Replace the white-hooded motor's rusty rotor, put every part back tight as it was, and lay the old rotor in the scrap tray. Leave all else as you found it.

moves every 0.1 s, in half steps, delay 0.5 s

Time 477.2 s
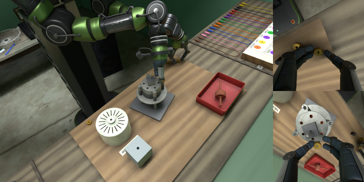C548 R512623373500600500496500600021t500481646i512519646m488519647e425569392 L543656438500600500597500524027t500523645i512478646m488478647e450582471

hold
R488500502 Lt500496500i500504500m500504500
R479498502 Li500505500m500505500
R474498489 Lt500496500
R480498476 Lt500496500i500505500m500505500
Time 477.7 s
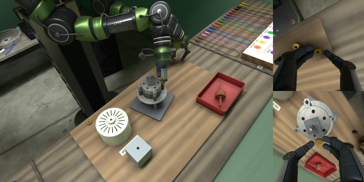C548 R514623371500600500496500600022t500480646i512519646m488519647e427567391 L543656438500600500597500524027t500523645i512478646m488478647e450582471

R503498475 Lt500496500i500505500m500505500
R526500484 Lt500496500i500505500m500505500
R546500493m500493498 Lt500496500i500505500m500505500
R554500501m500490497 Lt500499500i500501500m500501500
R539498528m500491498 Lt500496498i500503498m500503498
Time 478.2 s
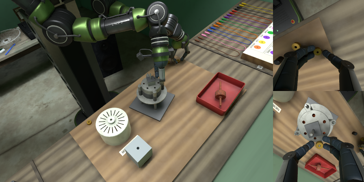C548 R511623371500600500496500600022t500480646i512519646m488520647e425569391 L543656438500600500597500524019t500519645i512483646m488483647e450582471

R511498550499500498500i500491498m500497499 Lt500493497i500504498m500505498
R477498545i500491498m500501501
R454498526i500497500 L496496501i500505498
R439496509 L494490502m500506498
R433500498i500501500m500501500 L496480501
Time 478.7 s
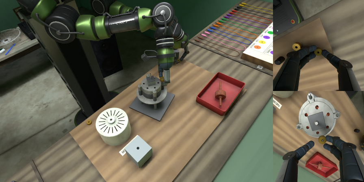C548 R517623369499600500496500600026t500480646i512527648m488519646e429565390 L543656438500600500597500524013t500517646i512486647m488486647e450582471

R453500478t500507498 L496466501
R487498456t500508498 L496458501
R521498455t500503499 L498466501
R544500470t500501500
R557498486t500499500
